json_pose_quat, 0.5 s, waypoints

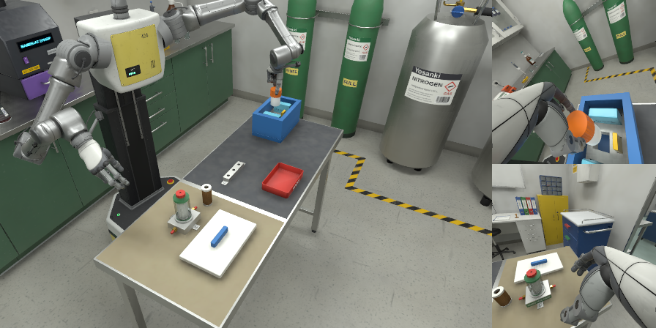R 523 -400 231, 26 46 -85, 87 -50 0, 74, tips 11 6 134, 25 96 136, 7 97 135, -11 44 71. L 501 490 216, 0 1 -100, 74 -67 -1, 31, tips 13 -16 133, 18 -79 135, 7 -48 68, -11 -46 60. Base. Camera 1391 -816 937, -51 62 -60, 77 64 0
{"right": {"position": [0.523, -0.400, 0.231], "rotation": [0.137, -0.832, -0.482, -0.238], "gripper": 0.074, "thumb": [0.011, 0.006, 0.134], "index": [0.025, 0.096, 0.136], "middle": [0.007, 0.097, 0.135], "ring": [-0.011, 0.044, 0.071]}, "left": {"position": [0.501, 0.490, 0.216], "rotation": [0.004, -0.914, -0.407, 0.000], "gripper": 0.031, "thumb": [0.013, -0.016, 0.133], "index": [0.018, -0.079, 0.135], "middle": [0.007, -0.048, 0.068], "ring": [-0.011, -0.046, 0.060]}, "base": [0.000, 0.000, 0.000]}

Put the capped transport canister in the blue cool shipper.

{"right": {"thumb": [0.012, 0.006, 0.134]}, "left": {"position": [0.500, 0.489, 0.155], "rotation": [0.000, -0.914, -0.406, -0.001], "gripper": 0.016, "thumb": [0.013, -0.049, 0.125], "index": [0.021, -0.045, 0.124]}}
